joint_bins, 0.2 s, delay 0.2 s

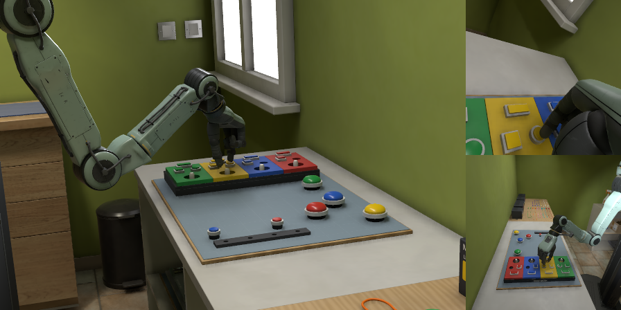R joints -34 14 113 18 -93 -24, 477 360 83, 1 1 -100, 44 90 1, 21, tips 20 28 149, 20 84 150, 8 52 89, -13 48 79. Torso joints 611. Base. Camera 678 -1611 572, -9 97 -24, 100 8 -5

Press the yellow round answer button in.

128 127 124 128 132 126 48 128 128 128 128 128 128 128 128 128 128 128 128 128 128 128 128
